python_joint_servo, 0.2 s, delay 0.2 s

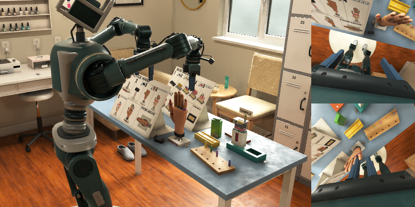R joints 114 17 -114 76 117 -81 69, 523 -79 313, -2 0 -100, -30 -95 1, 20. L joints 112 30 -90 118 -68 91 -79, 336 65 356, 0 0 -100, 21 -98 0, 110. Torso joints 495. Base. Camera -262 -1443 806, 38 86 -35, 92 -40 1
right.servo_j([1.984, 0.295, -1.994, 1.326, 2.045, -1.415, 1.209])
right.gripper.move(0.020)
left.servo_j([1.950, 0.516, -1.570, 2.057, -1.188, 1.582, -1.383])
left.gripper.move(0.110)
torso.move(0.495)
base.move(0.000, 0.000, 0.000)

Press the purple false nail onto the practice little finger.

right.servo_j([1.880, 0.426, -1.974, 1.324, 1.915, -1.410, 0.610])
left.servo_j([1.950, 0.515, -1.570, 2.058, -1.189, 1.581, -1.383])
